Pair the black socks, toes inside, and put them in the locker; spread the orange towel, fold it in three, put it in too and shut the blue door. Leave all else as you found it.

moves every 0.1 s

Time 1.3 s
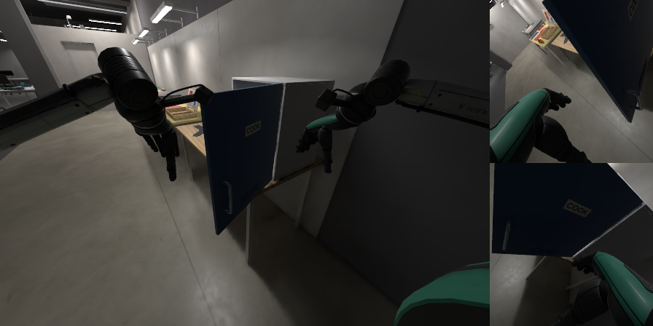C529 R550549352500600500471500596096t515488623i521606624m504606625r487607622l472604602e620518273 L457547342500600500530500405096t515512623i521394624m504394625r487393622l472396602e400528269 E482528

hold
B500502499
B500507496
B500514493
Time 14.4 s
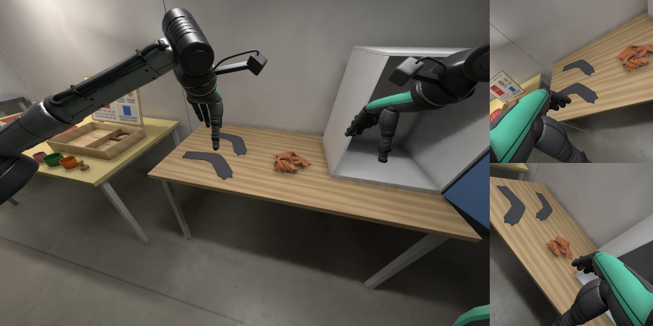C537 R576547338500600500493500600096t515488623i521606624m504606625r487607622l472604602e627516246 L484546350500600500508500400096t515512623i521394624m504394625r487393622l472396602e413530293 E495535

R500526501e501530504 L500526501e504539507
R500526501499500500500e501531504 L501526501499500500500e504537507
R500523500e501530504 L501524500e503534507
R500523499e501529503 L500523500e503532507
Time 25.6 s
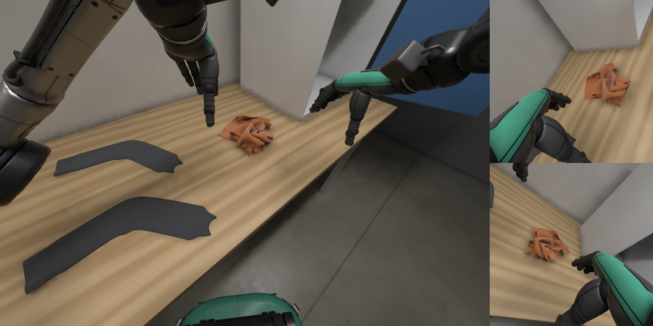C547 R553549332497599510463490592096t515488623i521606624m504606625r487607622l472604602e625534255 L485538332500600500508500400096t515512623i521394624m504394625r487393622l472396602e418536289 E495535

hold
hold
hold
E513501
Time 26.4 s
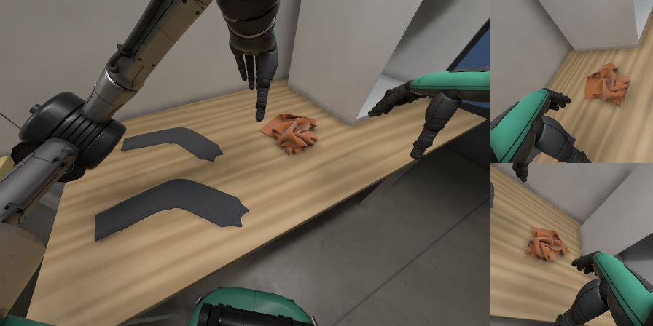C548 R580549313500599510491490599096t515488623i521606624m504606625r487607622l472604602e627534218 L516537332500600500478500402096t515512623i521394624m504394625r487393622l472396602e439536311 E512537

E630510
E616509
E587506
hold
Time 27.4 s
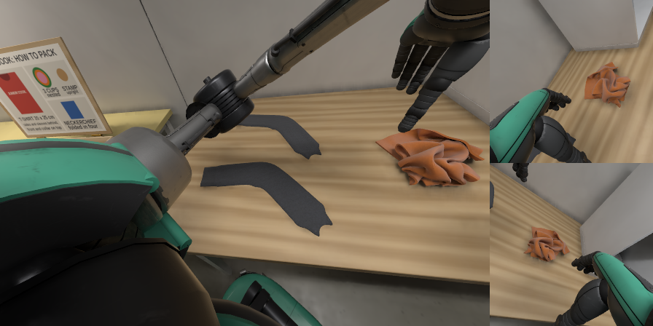C547 R610549265505599509541490591096t515488623i521606624m504606625r487607622l472604602e605534159 L563538313501600500434500425096t515512623i521394624m504394625r487393622l472396602e486537332 E542539

R489504514500496500500t500504501i500496501m500496500r500496500l500497502 L486506516500504500500t500496501i500504501m500504500r500505500l500503502e472496511
R477509528500493500500t500510501i500490501m500490500r500490500l500493504 L473513532500508500500t500490501i500510501m500510500r500510500l500507504e446499517
R470511536499491500500t500511501i500488501m500488500r500488500l500491505 L464517542500509499500t500489501i500512501m500512500r500512500l500509504e437507514
R471511536499491500500t500512500i500488500m500488500r500488500l501491504 L464517541500509499500t500488500i500512500m500512500r500512500l501509504e439512507
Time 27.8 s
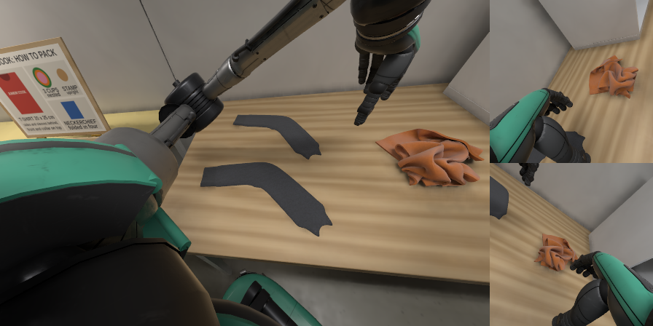C547 R602553276503600509531491594082t515498624i521594626m504596625r488596622l472597606e609541170 L553543325501600501426501432082t515502624i521406626m504404625r488404622l472404606e469537336 E542539

R472512535499491500500t500512500i500489500m500488500r500488500l501490504 L465517539500509499500t500488500i500511500m500512500r500512500l501508503
R473511534500491500500t500512500i500489500m500488500r500488500l500491502 L467515539500509499500t500488500i500511500m500512500r500512500l500509502
R472511534500491500500t500505500i500498500m500499500r500494500l500494501 L466516539500509499500t500495500i500502500m500501500r500506500
R472511534500491500500t500515500i500493500m500497500r500495500l500494500 L465516540500509500500t500485500i500507500m500503500r500505500l500507501
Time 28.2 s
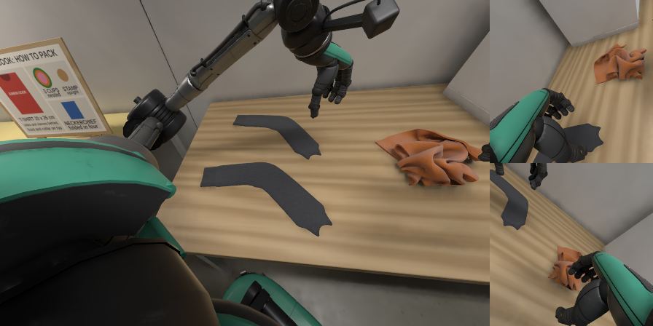C547 R590558290502600508519492598061t515510624i521585626m504586625r488584622l472586609e610548188 L539550342502600501418502443061t515490624i521415626m504414625r488416622l472414609e445542336 E542539

R471511535500491500500t500503500i500497500m500496500l500497500 L465517540500509500500t500497500i500503500m500504500r500503500
R472511535500491500500t500509500i500494500m500495500 L466517540500509499500t500492500i500505500m500504500
R472511535500491500500t500497500i500499500m500499500 L466517539500509499500t501482497i500511499m500509499l500501500
R472511534500491500500t500497500m500499500 L466516539500510499500t500502500i500500499m500502500
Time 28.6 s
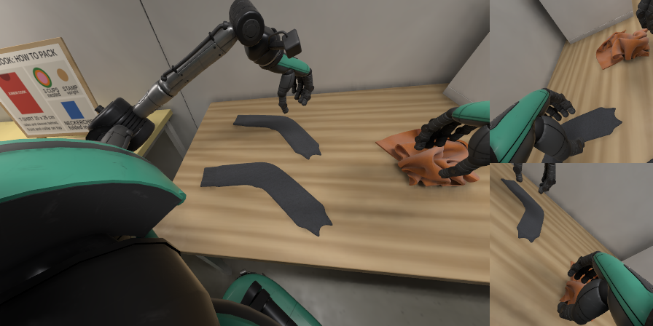C547 R579563305501600507506493600050t515516625i521580626m504583625r488582622l472584609e608552204 L525557358503600500411503454038t516476624i521425625m504421625r488419622l473417609e427541331 E542539

R472511534500491500500i500501500 L466516539501510499500i500498500
R472511534500491500500 L466516540501509499500t499513501
R472511535500491500500m500499500 L466516540500509500500
R472511535500491500500e486500532 L466517539500509500500
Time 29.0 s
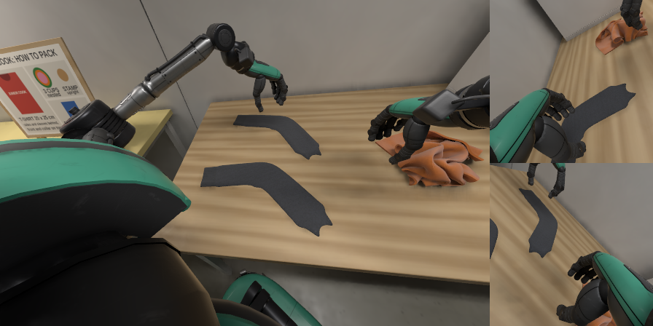C547 R568568320500600506493494600053t515513624i521580626m504581625r488582622l472584609e603554220 L511564375504600500406503467052t515487624i521420625m504420625r488419622l472417609e418538326 E542539

R473512535500491500500 L466517539501509499500e494497497
R473512534501492500500 L466518539501509499500e499499500
R473514533501492501500 L467518538501509500500
R473516533500493501500 L468521537500508500500
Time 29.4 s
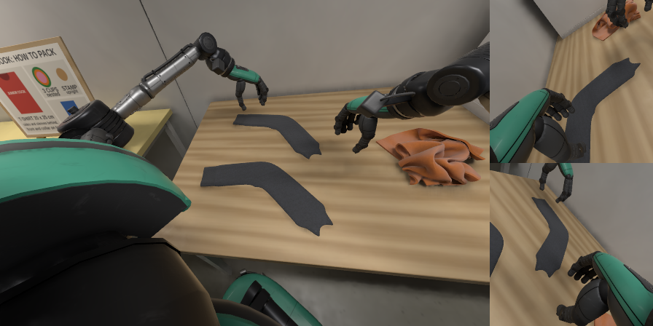C547 R556573334499600505481495598053t515513624i521580626m504581625r488582622l472583609e595553233 L498571391505600500402505479052t515487624i521420625m504420625r488419622l472417609e417538326 E542539

R474519532500494500500 L468524536500507500500
R475521532501494500500 L469525536501506500500
R475522531501494500500 L469525536501506500500
R477521529501495500500 L471523534501506500500
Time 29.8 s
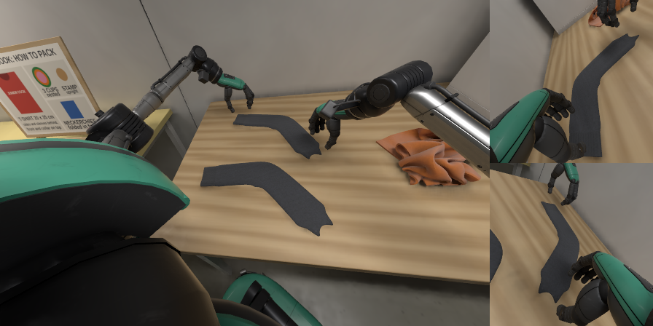C547 R546582347499600504472496596053t515513624i521580626m504581625r488582622l472583609e585554244 L485581406506600500401506488052t515487624i521420625m504420625r488419622l472417609e425543330 E542539

R486513518 L482516521
R495505507
R501499500501500501500 L499499500
L500498499501500501500
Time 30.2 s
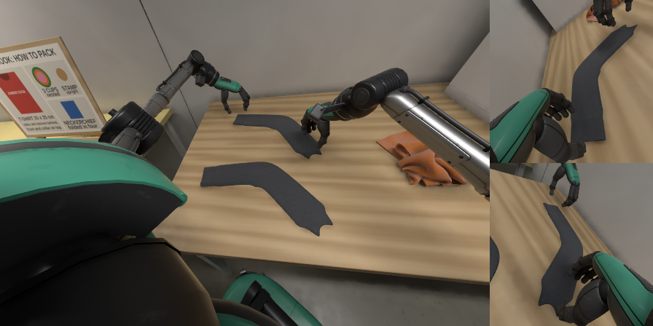C547 R543584350499600505470495595053t515513624i521580626m504581625r488582622l472583609e580554247 L482584410506600500401506490052t515487624i521420625m504420625r488419622l472417609e431544332 E542539

R501500499500500500500
R500502500 L500501500
R500509498500499500500 L500508495
R500516496 L500516491
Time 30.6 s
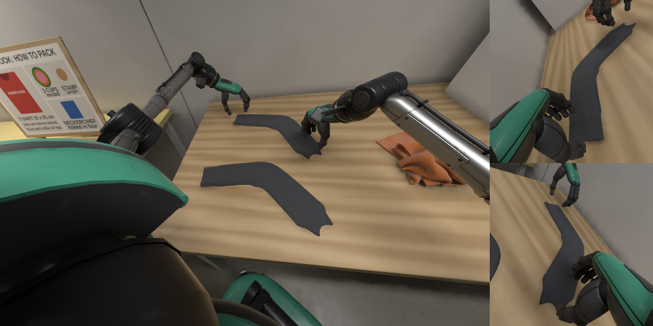C547 R543586350499600505470495595053t515513624i521580626m504581625r488582622l472583609e580555247 L482586409505600501401505490052t515487624i521420625m504420625r488419622l472417609e430545331 E542539

R500519495500499500500 L499519490500499500500
R500517496500499500500 L500517493
R500515498 L500514496
R499512499 L500512498
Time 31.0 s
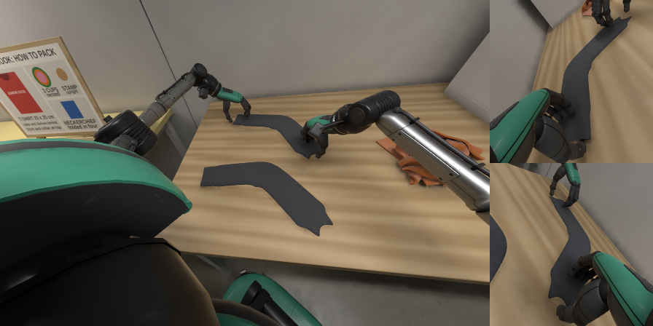C547 R543594349499600505469495595053t515513624i521580626m504581625r488582622l472583609e580558245 L482593406505600501401505489052t515487624i521420625m504420625r488419622l472417609e426547329 E542539

R500506500 L500507499
R500502499
hold
Lt501500500
hold
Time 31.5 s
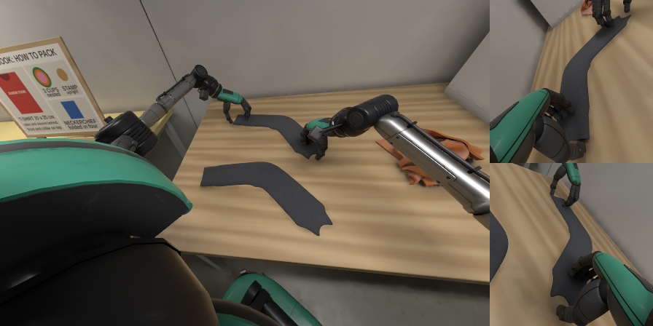C547 R543595348499600505469495595053t515513624i521580626m504581625r488582622l472583609e580559245 L482594406505600501401505489052t514487624i521420625m504420625r488419622l472417609e426548329 E542539

R499502501
R500503501e501498500
R500503500
hold
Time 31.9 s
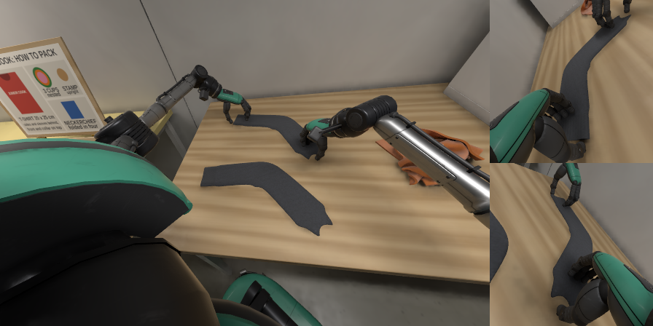C547 R543595349499600505469495595053t515513624i521580626m504581625r488582622l472583609e580559245 L482594406505600501401505490052t514487624i521420625m504420625r488419622l472417609e426548329 E542539

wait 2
Rt500505500i500495500m500495500r500495500l500495500 Lt501495500i500505500m500505500r500505500l500504500
R500502501 L500502500
R500502502i500495500m500495500r500495500 L501502500i500505500m500505500r500505500l500504500
R499502503501500500500i500494500m500495500r500495500l500495500 L503502500500500499500t501495500i500505500m500505500r500505500l500504500
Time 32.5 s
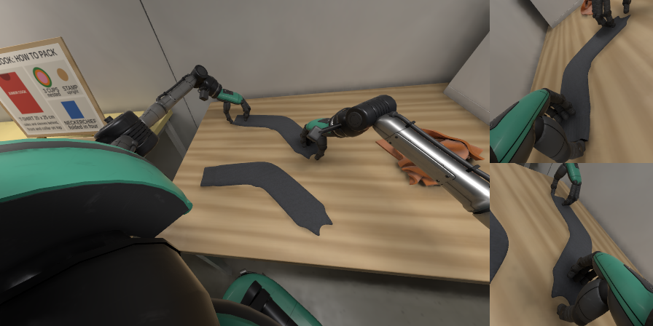C547 R543595349499600505469495595047t515514624i521576626m504576625r488577622l472579609e580559245 L482594406505600501401505490046t515485624i521424626m504424625r488423622l472421609e426548329 E542539

R499502504502500500500t500505500i500494500m500495500r500495500l500495500 L504502501500500498500i500505500m500505500r500505500l500504500
R499502504502500501500i500494500m500495500r500495500l500495500 L504502501t500495500i500505500m500505500r500505500l500504500
R500503504t500505500i500494500m500495500r500495500l500495500 L504502501i500505500m500505500r500505500l500504500
R500503504t501506500i500494500m500495500r500495500l500495500 L504503501500500498500t500495500i500506500m500505500r500505500l500505500
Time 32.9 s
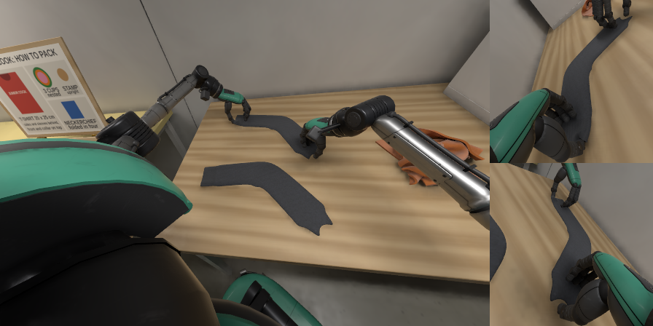C547 R543595350498600506468494595038t515515625i521568626m504570625r488570622l472572609e580559246 L483594407506600501401506490037t515483624i521431626m504431625r488430622l472426609e427548330 E542539

R500503505502500500500i500494500m500495500r500495500l500495500 L504503501t500495500i500506500m500505500r500505500l500505500
R499503505t500507500i500494500m500495500r500495500l500495500 L504503501t500494500i500506500m500505500r500505500l500505500
R499503505t500507500i500494500m500495500r500495500l500495500 L505503501i500506500m500505500r500505500l500505500
R499504505501501501500i500494500m500495500r500495500l500495500 L505504501500500499500t500493500i500506500m500505500r500505500l500505500
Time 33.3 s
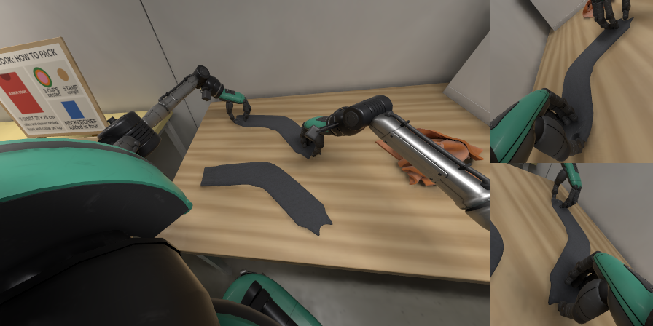C547 R542595352498600507468492595028t515519625i521560626m504563625r488564622l472566609e579559247 L485594407508600501401508489028t514481625i521438626m504437625r488436622l472433609e428548330 E542539

R500504505t500508500i500494500m500495500r500495500l500495500 L505504501t501493500i500506500m500505500r500505500l500505500
R499504504t500509500i500493500m500495500r500495500l500495500 L505504501t501493500i500506500m500505500r500505500l500506500
R499504505i500493500m500495500r500495500l500495500 L505504502t501492500i500506500m500505500r500505500l500506500
R499504505t501510499i500493499m500494500r500495500l500494500 L505504502t500492500i500506500m500505500r500505500l500506500
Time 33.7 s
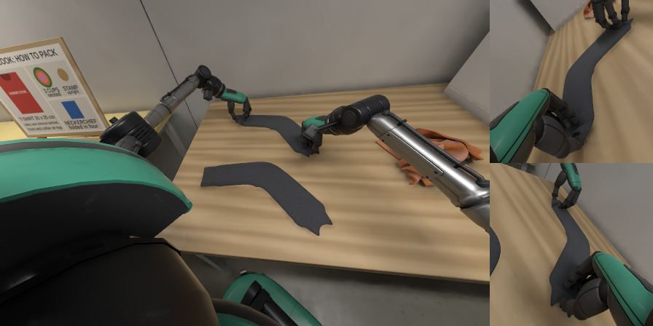C547 R542595353497600508469492595015t514525625i521553626m504557626r488558622l472560609e578558247 L486594407508600501401508489017t515476625i521445626m504443626r488443622l472440609e428549330 E542539

R500504505t501510499i500493498m500494500r500495500l500494500 L505504501t500491499i500507499m500505499r500505500l500506500
R499504505t500510499m500494499r500494500l501494500e500495502 L505504501t500491500i500507499m500506500r500505500l500506500
R499504505t500508499m500494499r500494500l501494500e501492502 L505504501t500491499m500505500r500505500l501506500
R500504504t500507500m500495500r500494500l500494500e501493502 L504504501t500492499i500503499m500505500r500505500l501506500
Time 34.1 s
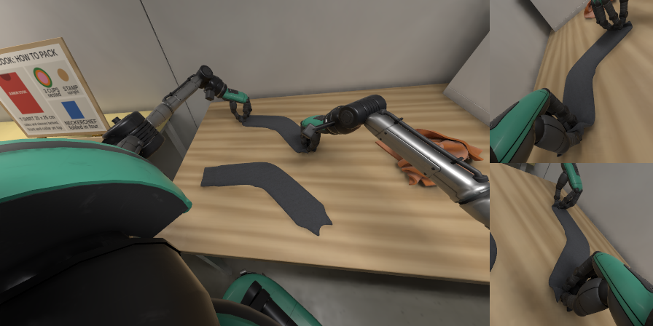C547 R542596355497600508469491595001t515533625i521548625m504550625r488551622l473552610e577557249 L488594407508600501401508489003t515469625i521453625m504450626r488449622l472447610e430549330 E542539

R500503503t500507500m500496500r500495500 Lt500491499m500505499r500505500l501505500
R500502502t500507500m500497500 L502502500m500504500
R500492501499500500500t500509499e504491502 L501492499499500501500t501495499i500501500m500501500
R500480499498500499500t500510499i500501500e507481504 L500479497499500502500t502484495i499507497m500504498
